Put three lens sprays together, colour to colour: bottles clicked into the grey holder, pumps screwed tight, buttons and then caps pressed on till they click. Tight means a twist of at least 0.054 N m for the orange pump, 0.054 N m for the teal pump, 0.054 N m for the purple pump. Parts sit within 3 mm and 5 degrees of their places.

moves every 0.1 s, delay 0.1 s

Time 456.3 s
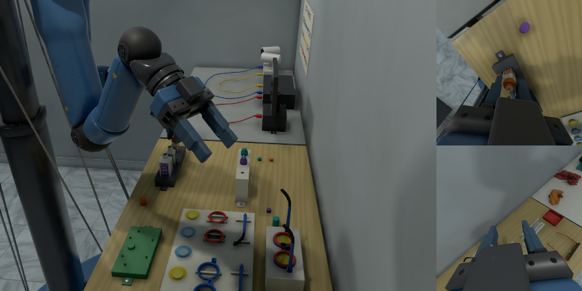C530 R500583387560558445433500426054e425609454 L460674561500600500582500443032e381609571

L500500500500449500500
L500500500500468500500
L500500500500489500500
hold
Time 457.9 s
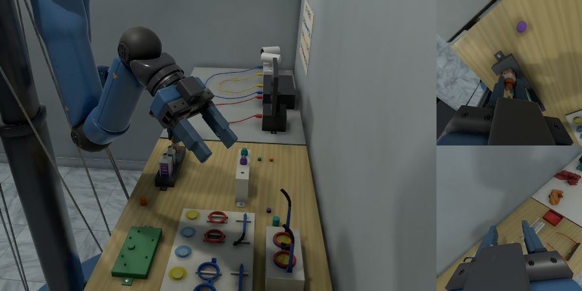C530 R500583387560558445433500426054e425609454 L460674561500600500556500417023e381609571

L500500500500554500500
L500500500500554500500
L500500500500555500500
L500500500500555500500
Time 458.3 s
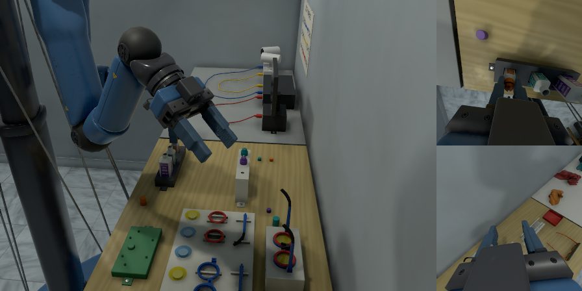C530 R500583387560558445433500426054e425609454 L460674561500600500467500406023e381609571

L500500500500554500500
L500500500500554500500
L500500500500555500500
L499500500500555500500
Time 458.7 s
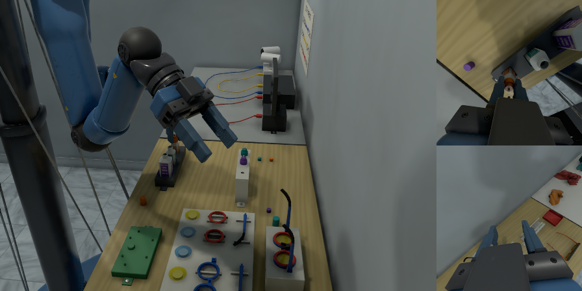C530 R500583387560558445433500426054e425609454 L460674561500600500408500461023e381609571

L499500500500554500500
L500501500500554500500
L500501500500555500500
L500500501500555500500
